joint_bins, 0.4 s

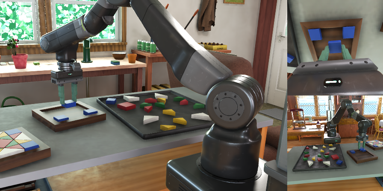R joints -29 58 53 0 69 15, 668 257 947, 0 0 -100, -24 97 0, 40. Torso joints 496. Base. Camera -445 547 1278, 84 -47 -26, -48 -87 2

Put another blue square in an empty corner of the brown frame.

123 166 51 128 166 137 82 128 128 128 128
